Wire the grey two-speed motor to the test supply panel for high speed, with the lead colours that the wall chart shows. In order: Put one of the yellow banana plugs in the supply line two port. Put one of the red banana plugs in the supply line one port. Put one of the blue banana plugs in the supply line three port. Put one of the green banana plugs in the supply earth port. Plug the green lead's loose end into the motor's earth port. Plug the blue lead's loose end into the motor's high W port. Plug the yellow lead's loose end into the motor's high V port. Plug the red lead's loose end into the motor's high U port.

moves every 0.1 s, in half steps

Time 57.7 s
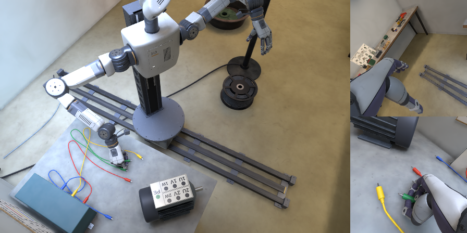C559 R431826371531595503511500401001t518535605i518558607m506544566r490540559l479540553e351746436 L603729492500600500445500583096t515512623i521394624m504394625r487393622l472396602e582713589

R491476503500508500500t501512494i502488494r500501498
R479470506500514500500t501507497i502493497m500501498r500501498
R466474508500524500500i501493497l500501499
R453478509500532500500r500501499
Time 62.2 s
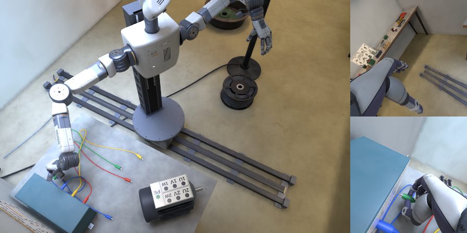C559 R345813345486595473411500546002t518534606i518558608m506545563r490543556l478542551e360743424 L603729492500600500445500583096t515512623i521394624m504394625r487393622l472396602e582713589

R495498488
R493498489
R493498489
R495500490
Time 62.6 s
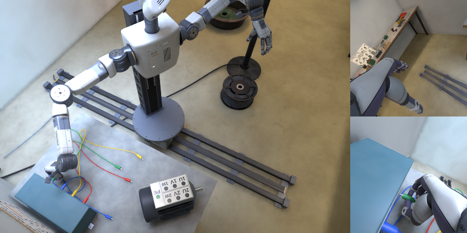C559 R344813343487596474411500545002t518534606i518558608m506545563r490543556l478542551e361743422 L603729492500600500445500583096t515512623i521394624m504394625r487393622l472396602e582713589

R495500490
R497500491t502509496i501492496
R496502493t503511495i502491495
Rt503512494i502489494
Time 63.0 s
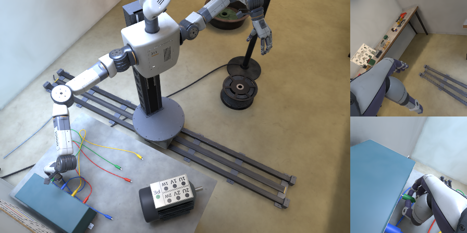C559 R343813342487596474411500545002t518535606i518558608m506545563r490543556l478542551e362743421 L603729493500600500445500583096t515512623i521394624m504394625r487393622l472396602e582713589

Rt503514493i503488493
Rt503515492i503486492
R499500498t503516491i502484490
R500500494500498500500i498483489
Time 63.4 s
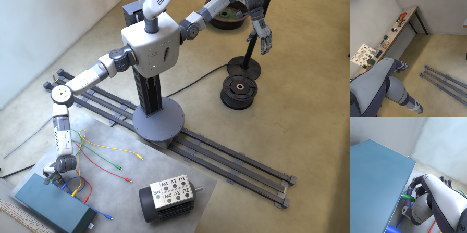C559 R343813342487596474411500546001t518535606i520558608m506545563r490543556l478542551e362743421 L603729493500600500445500583096t515512623i521394624m504394625r487393622l472396602e582713589

Ri502484490
R501500498
hold
hold
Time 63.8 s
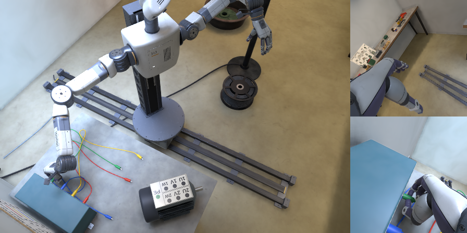C559 R343813342487596474411500545001t518535606i518558608m506545563r490543556l478542551e362743421 L603729492500600500445500583096t515512623i521394624m504394625r487393622l472396602e582713589

R497500495
R495500490
R492502485
R490502478
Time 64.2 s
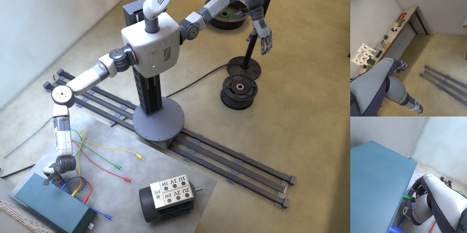C559 R343813341487596474411500545001t516536606i518558608m506545563r490543556l478542551e363743420 L603729493500600500445500583096t515512623i521394624m504394625r487393622l472396602e582713589

R489504474
R488504471t504515491
hold
hold
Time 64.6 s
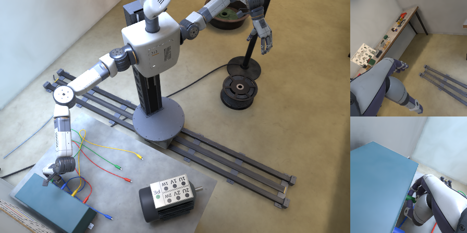C559 R342813340486596474411499546000t513536605i518558608m506545563r490543556l478542551e365743419 L603729493500600500445500583096t515512623i521394624m504394625r487393622l472396602e582713589

R489504476
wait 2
R496504486
R501504496t505512495i503488493
Rt502504498i501495498
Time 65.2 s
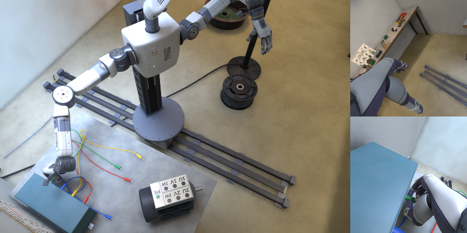C559 R342813341486595474411500545001t514536605i519558608m506545563r490543556l478542551e364743420 L603729493500600500445500583096t515512623i521394624m504394625r487393622l472396602e582713589

Rt498499500i499501500
Rt498497500i496503499
Rt499496502i499503500
Rt500497501i499502500
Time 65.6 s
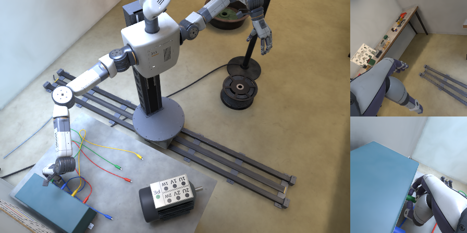C559 R342813340487596474411500545005t512533605i519561608m506545563r490543556l478542551e364743420 L603729492500600500445500583096t515512623i521394624m504394625r487393622l472396602e582713589

Rt500500499
R501500502
R502500507t500501499
R507502517
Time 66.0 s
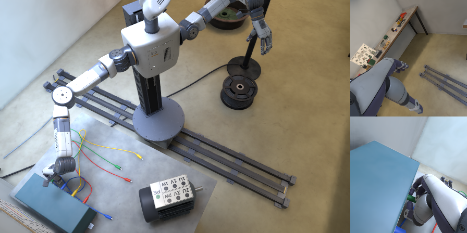C559 R343813340487596474411500545006t512533605i518562608m506545563r490543556l478542551e364743420 L603729492500600500445500583096t515512623i521394624m504394625r487393622l472396602e582713589

R513502527
R517502532t502499501i500501500m500499504r500498504l500499503
R513500531t503499501m500499505l500498504
R510502522t503499501m500500506r500499503l500499503
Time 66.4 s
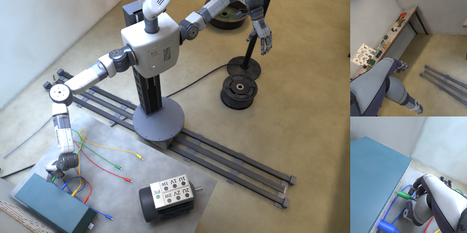C559 R345813345487596474411500545006t514532606i518563608m506544566r490542558l478541553e359743424 L603729492500600500445500583096t515512623i521394624m504394625r487393622l472396602e582713589

Rt503499501m500500506r500500502l501498503
Rm500500506r500500502l501499503
hold
Rt501500500r500500502
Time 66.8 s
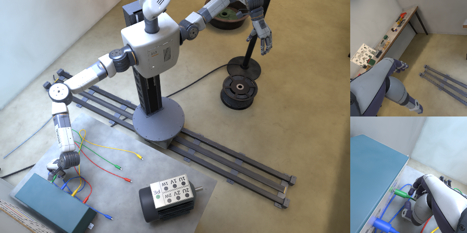C559 R346814347487596474411500545007t517531606i518563608m506543573r490541561l479539557e359743425 L603729492500600500445500583096t515512623i521394624m504394625r487393622l472396602e582713589

R500498500t501505500i501495500m500500502r500499505l500500503
R498496499m500500501
R499496498i500495500
Ri500495500
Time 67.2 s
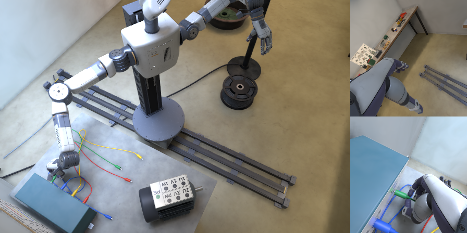C559 R345813346487596474411500545000t518536606i518558608m506543574r490540566l478539560e359743425 L603729492500600500445500583096t515512623i521394624m504394625r487393622l472396602e582713589

R499500498i501495500
R499500498t500496500i501494500
R499500496t500500499i501497498
R497502495t501507496i501493495m500500497r500500498l501500498
